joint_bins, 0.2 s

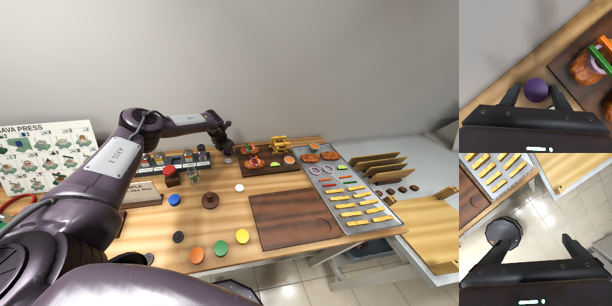R joints 7 131 -15 105 -72 37 103, 362 -507 268, 0 0 -100, 0 -100 0, 110. L joints 89 27 -121 51 -41 12 108, 717 256 19, 37 -11 -92, -28 -96 0, 62. Torso joints 764. Base. Head 20 44. Camera 133 27 618, 67 25 -70, 34 -94 0

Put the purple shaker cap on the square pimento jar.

128 128 128 128 128 128 128 255 128 128 128 128 128 128 128 102 128 128 128 128 128 128
